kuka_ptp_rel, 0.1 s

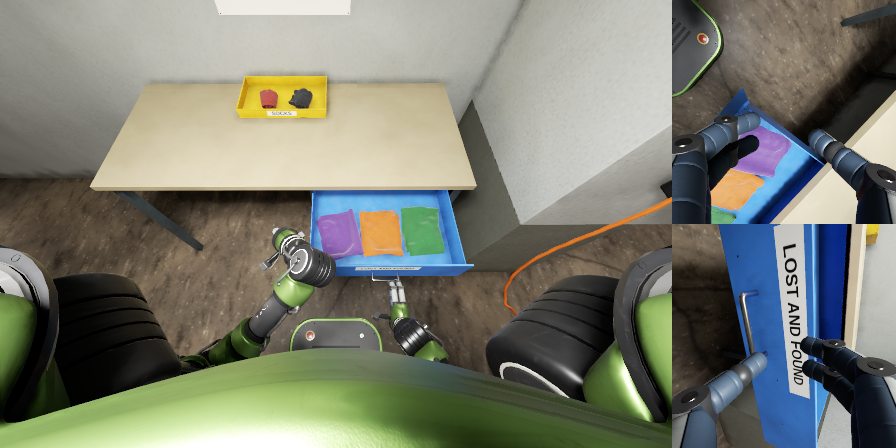R joints -33 -49 115 -15 -49 40, 278 -198 784, 88 0 -48, 48 0 88, 30, tips 0 -24 145, 12 23 147, -12 23 147. L joints -47 -18 138 -62 -102 -117, 349 140 983, 26 22 -94, 72 60 34, 43, tips 0 31 145, 12 -29 147, -12 -30 147. Torso joints 658. Base. Head 0 63. Camera 94 -1 1644, 45 0 -89, 0 -100 0

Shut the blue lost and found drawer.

R: PTP_REL {A1 0.01, A2 0.93, A3 -2.41, A4 -0.89, A5 1.77, A6 0.94}
R: GRIP(29.8)
L: GRIP(43.1)
